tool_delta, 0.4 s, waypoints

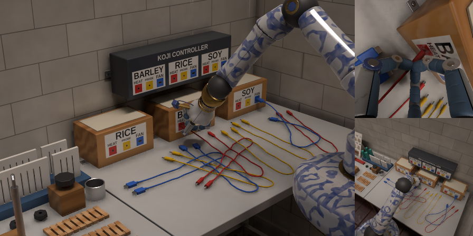R 28 702 1597, -36 77 53, 50 -31 81, 1, tips 0 -10 133, 5 2 130, -7 7 133. Base. Camera 1548, -1 38 92, 100 1 0

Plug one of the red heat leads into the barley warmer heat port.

R506504505499500499499t500511492i490495492m513490489 B500500500
